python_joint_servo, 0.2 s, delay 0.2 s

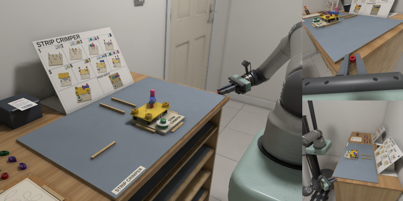R joints 82 74 21 67 37 88 -138, 388 -431 14, 59 76 -29, 79 -61 0, 15. Torso joints 496. Base. Camera 23 670 486, 51 -74 -43, -82 -57 1
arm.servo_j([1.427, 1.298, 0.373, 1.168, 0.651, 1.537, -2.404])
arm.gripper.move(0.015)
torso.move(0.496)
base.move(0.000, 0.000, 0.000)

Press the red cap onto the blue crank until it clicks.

arm.servo_j([1.415, 1.195, 0.357, 1.254, 0.633, 1.463, -2.396])
arm.gripper.move(0.000)
